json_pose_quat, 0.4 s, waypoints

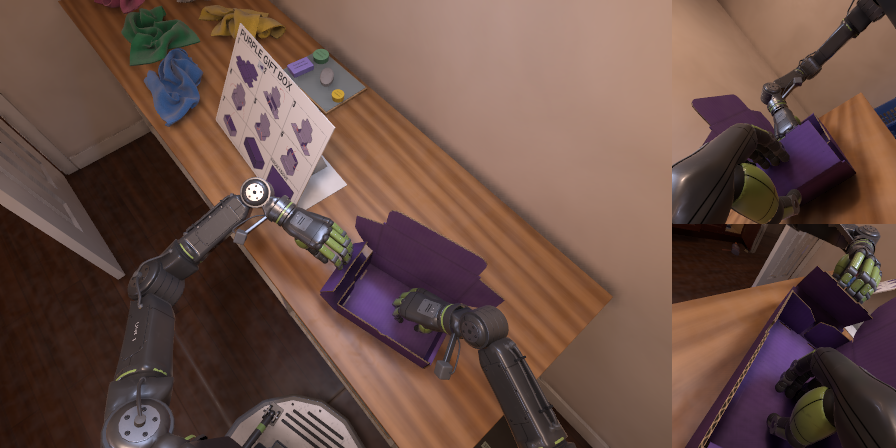R 492 -48 778, 1 1 -100, 3 100 1, 26, tips 15 26 125, 21 67 126, 4 68 125, -13 68 121, -27 70 109. L 492 170 853, 1 -59 -81, -1 81 -59, 39, tips 16 -25 123, 21 -77 125, 4 -81 124, -12 -83 121, -28 -85 109. Base. Camera 233 -17 1666, 38 25 -89, 56 -83 0
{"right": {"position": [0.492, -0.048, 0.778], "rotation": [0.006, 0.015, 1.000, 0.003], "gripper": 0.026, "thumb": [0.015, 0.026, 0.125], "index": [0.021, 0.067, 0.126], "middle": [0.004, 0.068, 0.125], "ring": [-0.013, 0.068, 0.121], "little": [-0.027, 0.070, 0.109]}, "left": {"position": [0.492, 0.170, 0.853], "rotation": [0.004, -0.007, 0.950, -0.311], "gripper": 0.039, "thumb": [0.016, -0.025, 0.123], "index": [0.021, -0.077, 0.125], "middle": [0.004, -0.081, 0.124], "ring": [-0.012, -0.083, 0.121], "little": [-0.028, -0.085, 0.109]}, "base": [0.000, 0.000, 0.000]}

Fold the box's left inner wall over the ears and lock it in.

{"right": {"position": [0.490, -0.048, 0.761], "rotation": [0.001, 0.013, 1.000, 0.007], "gripper": 0.011, "thumb": [0.016, 0.032, 0.124], "index": [0.020, 0.068, 0.126], "little": [-0.028, 0.070, 0.109]}, "left": {"position": [0.494, 0.116, 0.848], "rotation": [0.005, -0.008, 0.952, -0.307], "gripper": 0.053, "thumb": [0.015, -0.014, 0.124], "index": [0.021, -0.082, 0.126], "middle": [0.004, -0.080, 0.125], "ring": [-0.012, -0.081, 0.121], "little": [-0.028, -0.082, 0.109]}}
